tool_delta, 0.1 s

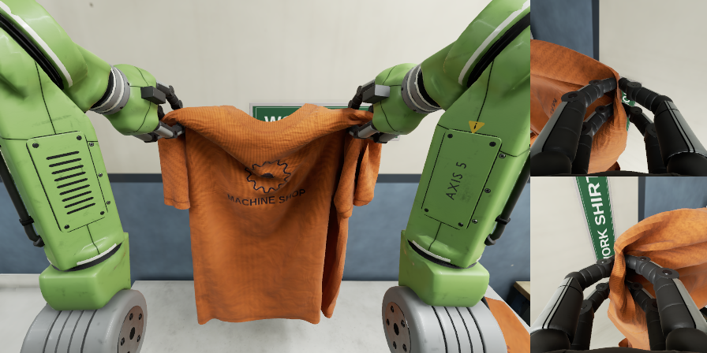R 176 103 452, -12 44 89, -8 89 -45, 0, tips 18 -4 147, 18 11 147, -18 5 146, -18 -5 148. L -175 104 453, 12 44 89, -8 -89 45, 0, tips 19 5 148, 18 -10 148, -18 -5 148, -18 6 147. Base. Head 0 26. Camera 863, 0 44 90, 100 0 0

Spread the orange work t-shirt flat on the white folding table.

R499499501t500533477i500453466m500457465r500545463 L500500500500500500500t500464474i500549461m500546462r500456463 B500500500 E500500
